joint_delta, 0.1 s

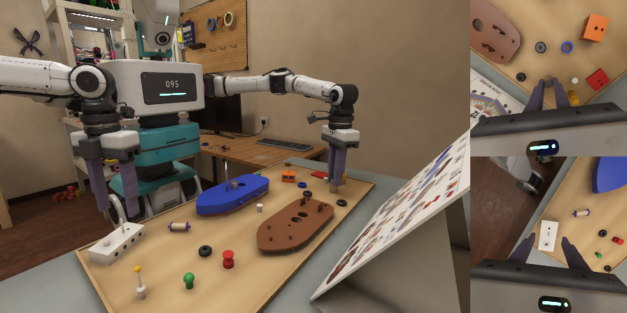R joints 122 70 -122 129 -83 82 -58, 343 -293 920, 0 0 -100, 92 40 0, 70. L joints 94 28 -105 56 -80 81 -105, 607 255 872, 0 0 -100, -74 67 0, 23. Torso joints 337. Base. Camera 837 -449 1161, -65 70 -29, 74 67 -3

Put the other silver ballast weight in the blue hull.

L501501500503500500501477 B500500500
